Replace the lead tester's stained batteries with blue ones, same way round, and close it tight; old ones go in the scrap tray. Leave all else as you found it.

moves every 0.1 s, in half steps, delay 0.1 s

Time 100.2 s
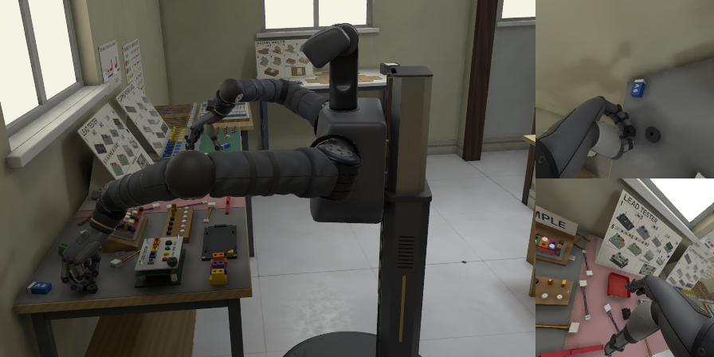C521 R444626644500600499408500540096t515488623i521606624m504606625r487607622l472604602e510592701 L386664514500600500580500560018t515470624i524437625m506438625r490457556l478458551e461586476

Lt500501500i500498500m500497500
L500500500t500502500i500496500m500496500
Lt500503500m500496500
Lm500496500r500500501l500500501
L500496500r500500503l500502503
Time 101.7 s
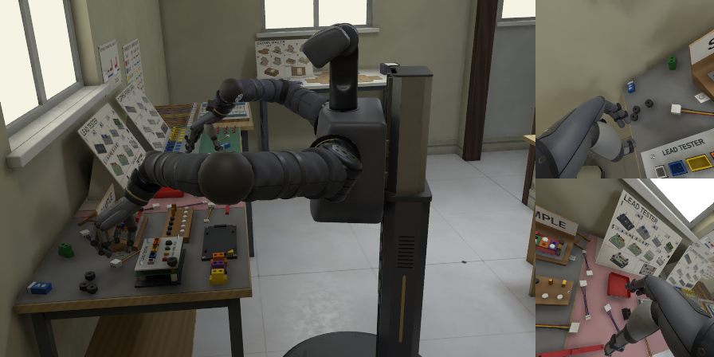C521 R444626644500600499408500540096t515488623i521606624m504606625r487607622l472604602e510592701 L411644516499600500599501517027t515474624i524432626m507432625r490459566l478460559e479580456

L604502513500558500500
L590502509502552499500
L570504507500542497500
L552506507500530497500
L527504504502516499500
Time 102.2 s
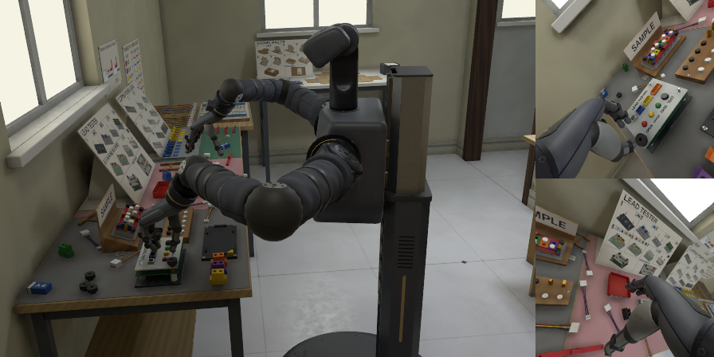C521 R444626644500600499408500540096t515488623i521606624m504606625r487607622l472604602e510592701 L435644518499600499595501470027t515474624i524432626m507432625r490460566l479461560e499590442

L508502501
hold
hold
L500516500
L500530500
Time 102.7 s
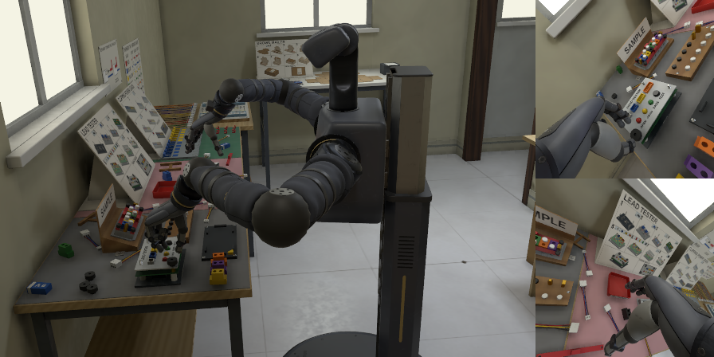C521 R444626644500600499408500540096t515488623i521606624m504606625r487607622l472604602e510592701 L437645519499600500594501465027t515474624i524432626m507432625r490460566l479461560e502592440

L500534500
L500526500t500497500i500505500m500504500
L502516499t500496500i500506500m500505500
Li500506499m500505500
Lt500497500i500502499m500504500
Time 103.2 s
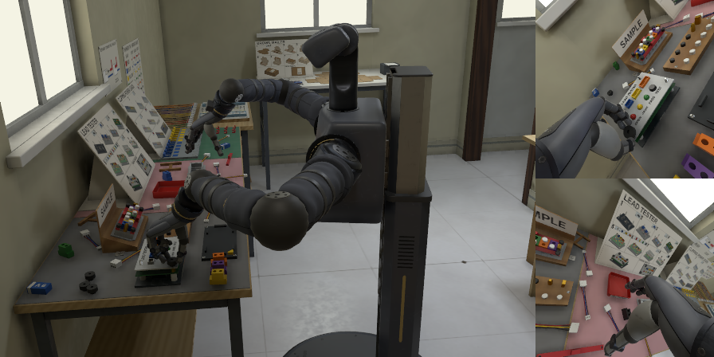C521 R444626644500600499408500540096t515488623i521606624m504606625r487607622l472604602e510592701 L438652519500600500594500466021t515471624i524436626m507436625r490460566l479461560e501594440

Lt500501500m499500500
Lt501497499i499504499m500502499
Lt501493498i499506499m500503498r500500497l500500498
Lt501495499i499505499
L500498500499494498500t500495499i499505499l501500497
L500500500499462498500t500494499r500500497e474502509
L500500500500426500500l501499497
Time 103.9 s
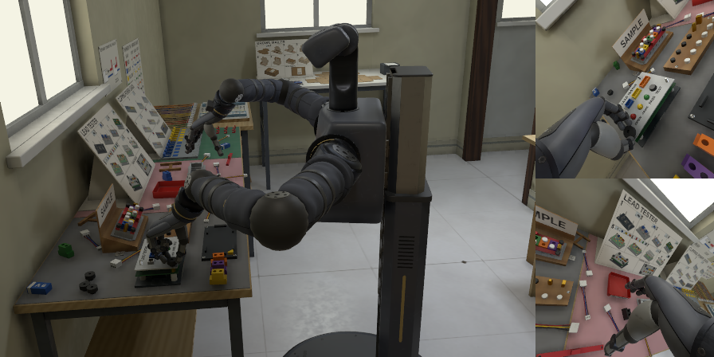C521 R444626644500600499408500540096t515488623i521606624m504606625r487607622l472604602e510592701 L438652519500600500594500466018t515470624i524437625m507437625r490460563l479461558e501594441

L501500502500406500500t501494499i499506499r500500497
L500500500500396500500t502494498i499506498r499500497l500500498
L500500500500390500500t502492498i498507498m500503500l500500498
L500500500499388498500t503491498r500499497l500500498
L500502500499390498500r500499498l500499498e420460589
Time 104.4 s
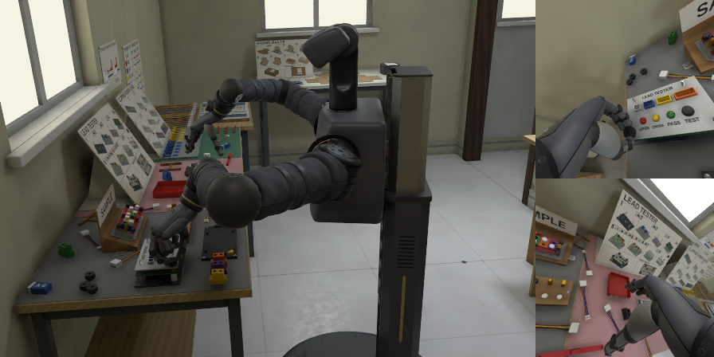C521 R444626644500600499408500540096t515488623i521606624m504606625r487607622l472604602e510592701 L438652519500600501586500551017t514470624i524438626m507438624r490460559l479461554e480589454

L500502500499390498500e438438592
L500500500499388498500r500499499l500499499e455444581
L500500500499388498500e467466563
L499502498499388498500
L499502498500388500500i499507498r499499499l500499499e483508524
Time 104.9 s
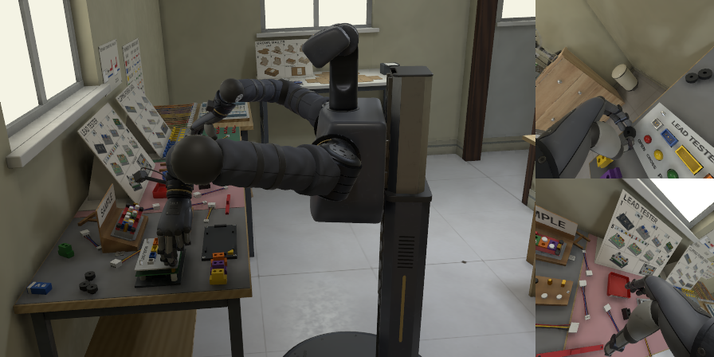C521 R444626644500600499408500540096t515488623i521606624m504606625r487607622l472604602e510592701 L438652519499600500510500600017t514470624i524438626m507439625r490458557l478459552e464577475

L499502498502390499500
L499500498502390499500
L499502498500388500500
L499502498501388502500e516510469
L499502498501388502500t504490497m499502499r500499500
